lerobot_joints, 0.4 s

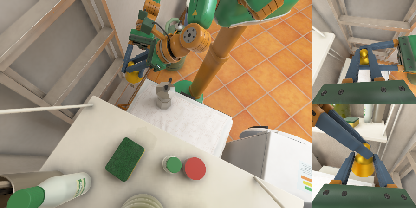R joints 58 -3 -64 73 -145 31 18, 492 200 404, 55 78 -30, 82 -58 -2, 49. L joints 132 -18 133 105 104 71 -113, 492 196 434, 64 -38 -67, -49 -87 2, 19. Torso joints 945. Camera 514 492 849, -13 -33 -94, -95 32 2
{"right_j1.pos": 58.3, "right_j2.pos": -2.7, "right_j3.pos": -64.0, "right_j4.pos": 73.4, "right_j5.pos": -145.5, "right_j6.pos": 31.4, "right_j7.pos": 17.9, "right_grip.pos": 61, "left_j1.pos": 132.0, "left_j2.pos": -18.0, "left_j3.pos": 132.6, "left_j4.pos": 104.8, "left_j5.pos": 104.1, "left_j6.pos": 71.2, "left_j7.pos": -112.5, "left_grip.pos": 24, "t1.pos": 945.1}

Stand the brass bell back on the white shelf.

{"right_j1.pos": 58.5, "right_j2.pos": -2.6, "right_j3.pos": -64.0, "right_j4.pos": 73.5, "right_j5.pos": -145.3, "right_j6.pos": 31.7, "right_j7.pos": 17.9, "right_grip.pos": 100, "left_j1.pos": 132.1, "left_j2.pos": -18.0, "left_j3.pos": 132.5, "left_j4.pos": 104.8, "left_j5.pos": 104.0, "left_j6.pos": 71.2, "left_j7.pos": -112.4, "left_grip.pos": 0, "t1.pos": 945.1}
